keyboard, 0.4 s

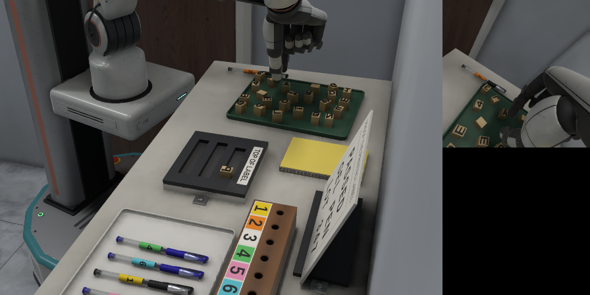R 124 511 1068, 3 100 5, 38 -6 92, 7, tips 29 44 177, 30 88 178, 7 57 90, -14 54 83, -30 53 78. Camera 598, -1 55 83, 100 2 0

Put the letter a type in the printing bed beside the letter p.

> d17 f17 w39 i1 q9 x1
